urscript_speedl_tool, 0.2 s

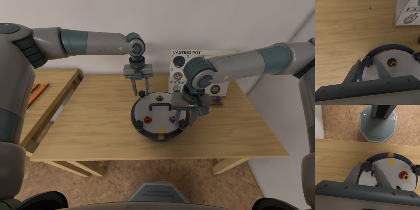R 115 445 277, 0 100 0, -100 0 5, 51. L -89 448 474, 0 100 0, 100 0 8, 51. Base. Camera 606, 0 76 65, 100 0 0

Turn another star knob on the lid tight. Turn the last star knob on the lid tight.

speedl(in_tool([0.000, 0.000, 0.000, 0.00, 0.00, -2.10]), a=5) # right
rq_move(154) # right
speedl(in_tool([0.000, 0.000, -0.002, 0.01, 0.00, -2.10]), a=5) # left
rq_move(153) # left
set_base([0.000, 0.000, 0.00])
